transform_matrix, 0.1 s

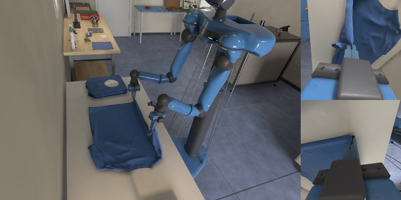R 470 -251 80, -2 0 -100, -100 1 2, 3. L 470 216 171, 19 0 -98, 96 20 19, 3. Base. Camera 861 1024 1061, -32 -74 -60, -94 32 10
right matrix: -0.009 -1.000 -0.019 0.470 -1.000 0.009 0.000 -0.251 0.000 0.019 -1.000 0.080; gripper: 0.003
left matrix: -0.194 0.963 0.189 0.470 0.980 0.198 -0.001 0.216 -0.039 0.185 -0.982 0.171; gripper: 0.003
base: 0.000 0.000 0.000

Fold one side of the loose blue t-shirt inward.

right matrix: -0.009 -0.998 -0.063 0.484 -1.000 0.009 0.004 -0.251 -0.003 0.063 -0.998 0.076; gripper: 0.000
left matrix: -0.271 0.948 0.166 0.505 0.961 0.275 -0.001 0.216 -0.046 0.159 -0.986 0.164; gripper: 0.000
